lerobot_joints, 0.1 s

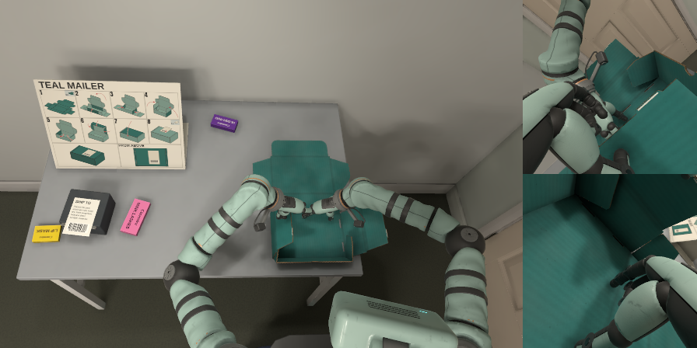R joints 88 45 -83 81 126 -51 -30, 558 -37 795, 0 0 -100, 8 100 0, 50, tips 12 -3 105, 13 82 105, 5 36 62. L joints 60 38 -26 100 114 -94 -3, 514 56 908, 1 -17 -98, -7 98 -17, 28, tips 13 -11 90, 13 -66 91, 5 -37 62. Torso joints 169. Base. Camera 79 243 1974, 47 -8 -88, -3 -100 7
{"right_j1.pos": 88.2, "right_j2.pos": 44.5, "right_j3.pos": -83.5, "right_j4.pos": 81.1, "right_j5.pos": 126.0, "right_j6.pos": -51.0, "right_j7.pos": -30.3, "right_grip.pos": 61, "right_thumb_x.pos": 12.5, "right_thumb_y.pos": -2.9, "right_thumb_z.pos": 104.6, "right_index_x.pos": 12.6, "right_index_y.pos": 82.4, "right_index_z.pos": 105.1, "right_middle_x.pos": 4.9, "right_middle_y.pos": 36.2, "right_middle_z.pos": 62.1, "left_j1.pos": 60.3, "left_j2.pos": 38.4, "left_j3.pos": -26.3, "left_j4.pos": 100.1, "left_j5.pos": 114.4, "left_j6.pos": -94.3, "left_j7.pos": -2.7, "left_grip.pos": 35, "left_thumb_x.pos": 12.6, "left_thumb_y.pos": -10.9, "left_thumb_z.pos": 90.5, "left_index_x.pos": 13.1, "left_index_y.pos": -66.0, "left_index_z.pos": 91.5, "left_middle_x.pos": 5.1, "left_middle_y.pos": -36.8, "left_middle_z.pos": 62.4, "t1.pos": 169.2, "forward.pos": 0.0, "left.pos": 0.0, "turn_left.pos": 0.0}

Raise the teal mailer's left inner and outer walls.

{"right_j1.pos": 88.2, "right_j2.pos": 44.4, "right_j3.pos": -83.5, "right_j4.pos": 81.0, "right_j5.pos": 125.9, "right_j6.pos": -51.0, "right_j7.pos": -30.3, "right_grip.pos": 63, "right_thumb_x.pos": 12.6, "right_thumb_y.pos": -4.0, "right_thumb_z.pos": 104.6, "right_index_x.pos": 12.8, "right_index_y.pos": 82.8, "right_index_z.pos": 105.2, "right_middle_x.pos": 4.9, "right_middle_y.pos": 36.2, "right_middle_z.pos": 62.1, "left_j1.pos": 58.7, "left_j2.pos": 43.8, "left_j3.pos": -23.5, "left_j4.pos": 101.1, "left_j5.pos": 120.2, "left_j6.pos": -96.0, "left_j7.pos": -4.6, "left_grip.pos": 32, "left_thumb_x.pos": 12.7, "left_thumb_y.pos": -11.0, "left_thumb_z.pos": 90.4, "left_index_x.pos": 13.1, "left_index_y.pos": -61.0, "left_index_z.pos": 91.5, "left_middle_x.pos": 5.1, "left_middle_y.pos": -36.8, "left_middle_z.pos": 62.5, "t1.pos": 169.3, "forward.pos": 0.0, "left.pos": 0.0, "turn_left.pos": 0.0}
